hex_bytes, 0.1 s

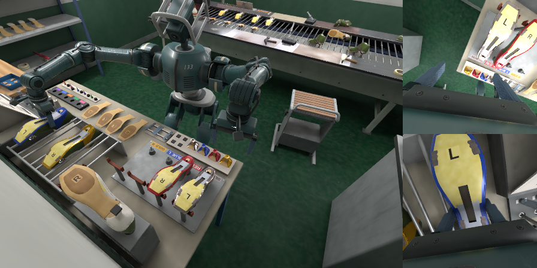R -734 666 700, -14 98 -13, -83 -4 55, 63. L 114 493 420, 0 100 0, -94 0 35, 110. Base. Camera 1620, 2 72 69, 100 -3 0

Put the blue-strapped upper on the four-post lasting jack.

81F80176D800800800870800800800800800800000800800800
